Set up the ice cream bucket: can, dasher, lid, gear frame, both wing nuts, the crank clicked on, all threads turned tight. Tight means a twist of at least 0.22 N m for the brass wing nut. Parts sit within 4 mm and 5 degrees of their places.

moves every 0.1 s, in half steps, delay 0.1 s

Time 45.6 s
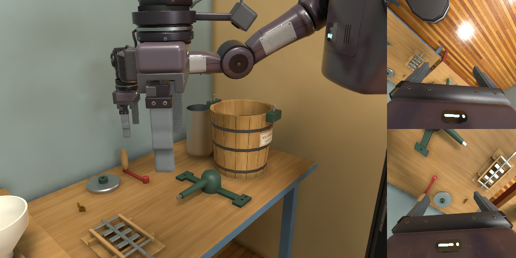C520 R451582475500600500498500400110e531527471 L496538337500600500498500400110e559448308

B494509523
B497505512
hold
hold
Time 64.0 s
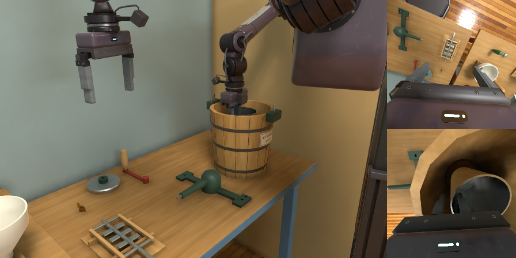C520 R537594520500600500564499577030e586487559 L457538412500600500453500412110e502449354

L498494486504492500500
L497494479504492500500
L497492474504490500500e510502483
L496492471507488499500e515502478
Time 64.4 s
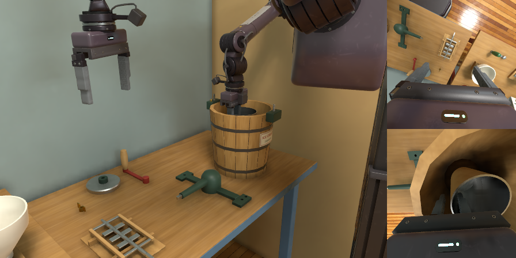C520 R537594520500600500564499577030e586487559 L455537408500600503459503409110e504451350

R502500501 L497492468509486500500e516508470
L499494464512484499500e519516465
L502498463512482497500e520520463
L503500466514482498500e520524463
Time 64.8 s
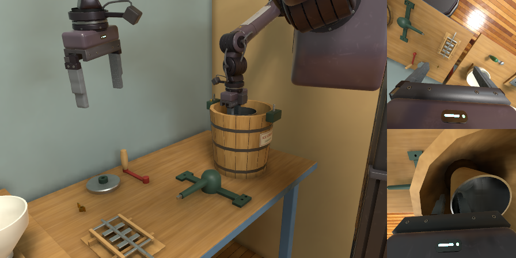C520 R537594520500600500564499577030e586487559 L455536400501599512470512405110e509454341

L505502469515482496500e520528461
L509508476519482493500e519538460
L513512482521482492500e519546460
L515516492522484490500e515552463
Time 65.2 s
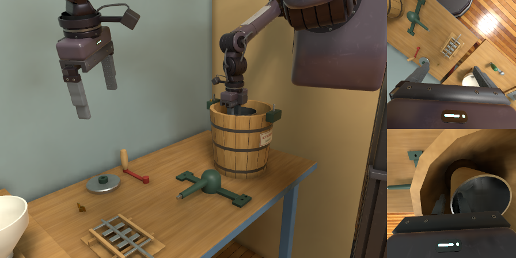C520 R537594520500600500564499577030e586487559 L456538395502597525483525405110e513460333

L517520501525486490500e513556468
L519522516527490489500e508564473
L521524530527492489500e503570479
L523528541528494487500e498574486
